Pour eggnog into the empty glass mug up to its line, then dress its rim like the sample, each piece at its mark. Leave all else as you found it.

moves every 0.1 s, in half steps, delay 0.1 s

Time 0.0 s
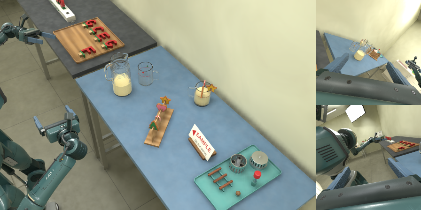C547 R397723450443507582582512556110e379748355 L363735582595507471476462411110e258749548

hold
B503502496
B512507487
B524514473
B536520461
B545525451
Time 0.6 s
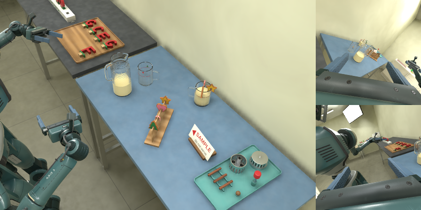C547 R401723451448507585585512551110e379748357 L375734585594507466471462412110e265749554

B552528444
B556529439
B556529439
B553528442
B547525448
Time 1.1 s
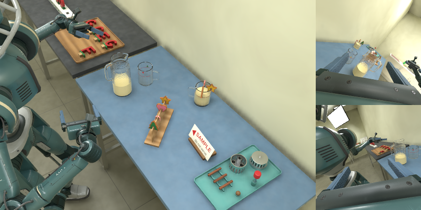C547 R421723454465507593593512534110e380748366 L420735590586507449455462420110e310749582

B538521457
B528515469
B516509482
hold
hold
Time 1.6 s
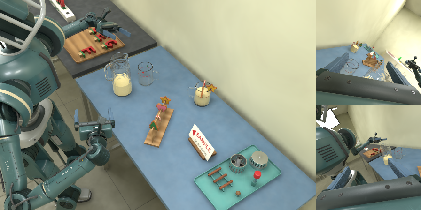C547 R436724453479507597597513520110e382748372 L454735588577507437444461427110e343749596

hold
hold
hold
hold
hold
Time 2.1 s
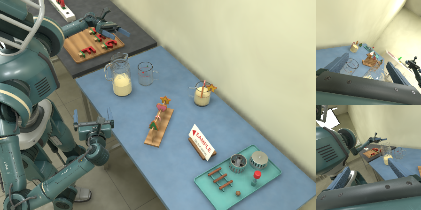C547 R435723453479507597597512520110e382748371 L453735588577507437444462427110e343749596

R506504508498502500500 L495512495502504500500
R518510519494506499500 L491528485506508500500
R532516537490510500500 L484552473510514500500
R547524553485514500500 L478572464515522500500
R559532568480518499500 L476584457521526497500
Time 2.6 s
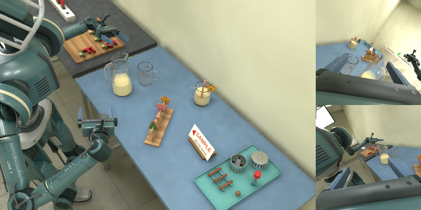C547 R440726459484512598598513515110e385749373 L451742584572510432438466429110e343750595

R566536574478522499500 L474586454524528494500
R567536577478524499500 L476584455527526492500
R569536577478522499500 L480576456527526490500
R569536577476522498500 L484570457528524488500
R569536577476524498500 L487562460526522488500
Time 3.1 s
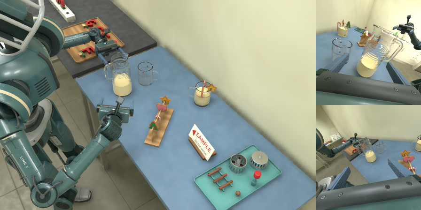C547 R458735478502532595599514494110e401748381 L444764572555522420420486441110e343753591

R570536575478524499500 L491546469521518491500
R570536575478524499500 L495532478514512493500
R570538575476522498500 L497516489507506496500
R567536577476522498500
R568536575478524499500
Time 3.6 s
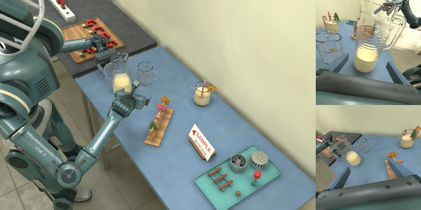C547 R477745498520551583595509471110e418745396 L442773565548529417413500450110e344755590

R566536572478524499500
R562532567478520499500
R554528557482518499500
R537520540486514499500
R523512524492508500500 L500500500
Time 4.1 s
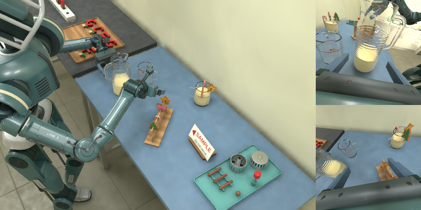C547 R493753515534565568589502453110e431739417 L442773565548529417413500450110e344755590

R512506511496504499500
R503504503
hold
hold
hold
L508506492
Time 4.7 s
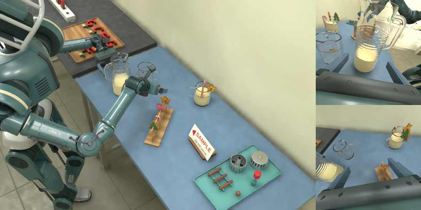C547 R495754517537567565587500451110e432737422 L442773565548529417413500450110e344755590

L517510480
L527516466
L534522453
L534522449
L528518453
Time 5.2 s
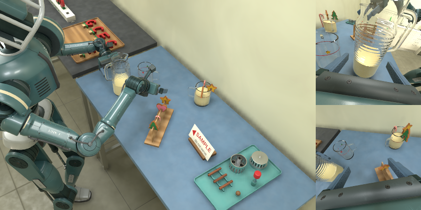C547 R495754517537567565587500451110e432737422 L448776558548529417413500450110e348757589

L521512464
L515508475
L507506487
L503502497
hold
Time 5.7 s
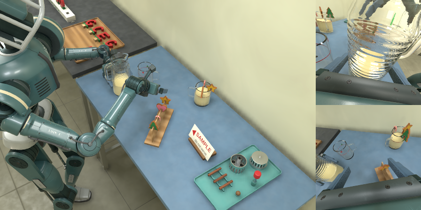C547 R495754517537567565587500451110e432737422 L452779550548529417413500450110e352760587

L500500500500500500460
L500500500500500500460
L500500500500500500460
L500500500500500500460
L500500500500500500490
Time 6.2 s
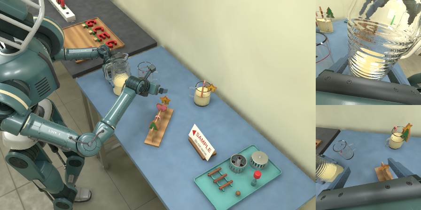C547 R495754517537567565587500451110e432737422 L453780550548529417413500450097e352760587

L500500500500500500490
L500500500500500500490
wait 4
L500486500
L498472500
L490446491498500500500
L476436482495500503500
L469442476490500514500
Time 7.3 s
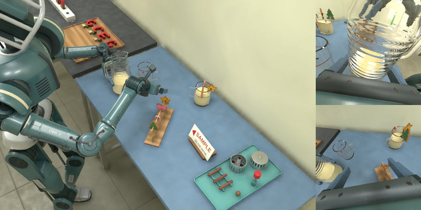C547 R495755518536567565587500451110e432737422 L452775549548530417413500450097e351759589

L469460476484500523500
L474474479481500526500
L481484485481500528500
L488488489481500528500
L492490492481500528500
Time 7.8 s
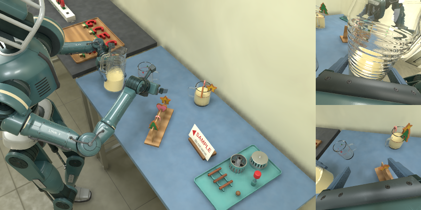C547 R495754517537567565587500451110e432737422 L445766544542529414416476451097e347754592

L494490492481500528500
L493490494483500529500
L495490495484500523500
L497492497487500517500
hold
